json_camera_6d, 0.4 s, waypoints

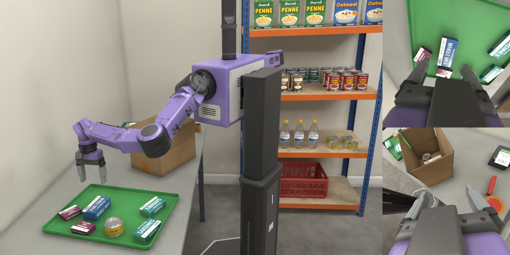R 33 -194 1895, -55 81 -18, -61 -25 75, 94. L -389 205 1307, 5 95 31, 96 3 -26, 82. Base. Camera 777, -4 -94 -35
{"right": {"position": [0.033, -0.194, 1.895], "rotation": [-0.563, -0.527, -0.637, -0.613, -0.250, 0.749], "gripper": 0.094}, "left": {"position": [-0.389, 0.205, 1.307], "rotation": [0.259, -0.312, 0.914, 0.964, 0.030, -0.263], "gripper": 0.082}, "base": [0.000, 0.000, 0.000]}

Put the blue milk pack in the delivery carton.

{"right": {"position": [0.033, -0.194, 1.896], "rotation": [-0.563, -0.527, -0.636, -0.613, -0.250, 0.749], "gripper": 0.094}, "left": {"position": [-0.384, 0.284, 1.318], "rotation": [0.302, -0.277, 0.912, 0.953, 0.062, -0.297], "gripper": 0.082}, "base": [0.000, 0.000, 0.000]}
